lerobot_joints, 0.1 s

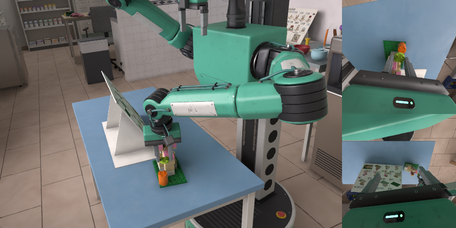R joints 129 17 -67 115 -42 100 -70, 260 -5 467, 0 0 -100, 0 100 0, 110. L joints 101 43 -108 113 102 -72 -52, 511 151 116, -9 -15 -98, 88 -47 -1, 30. Torso joints 509. Base. Camera 899 838 645, -47 -77 -43, -83 55 -6
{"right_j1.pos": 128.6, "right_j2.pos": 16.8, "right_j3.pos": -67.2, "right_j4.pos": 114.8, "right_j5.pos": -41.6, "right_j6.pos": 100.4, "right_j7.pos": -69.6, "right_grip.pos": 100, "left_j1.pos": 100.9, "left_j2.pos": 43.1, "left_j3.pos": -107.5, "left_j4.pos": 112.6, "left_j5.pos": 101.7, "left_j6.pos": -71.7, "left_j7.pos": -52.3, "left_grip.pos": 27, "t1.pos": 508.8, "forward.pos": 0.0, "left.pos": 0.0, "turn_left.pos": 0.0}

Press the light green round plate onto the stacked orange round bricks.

{"right_j1.pos": 128.6, "right_j2.pos": 16.8, "right_j3.pos": -67.2, "right_j4.pos": 114.9, "right_j5.pos": -41.6, "right_j6.pos": 100.4, "right_j7.pos": -69.5, "right_grip.pos": 100, "left_j1.pos": 99.1, "left_j2.pos": 42.2, "left_j3.pos": -108.4, "left_j4.pos": 111.0, "left_j5.pos": 99.5, "left_j6.pos": -69.7, "left_j7.pos": -47.0, "left_grip.pos": 0, "t1.pos": 508.9, "forward.pos": 0.0, "left.pos": 0.0, "turn_left.pos": 0.0}
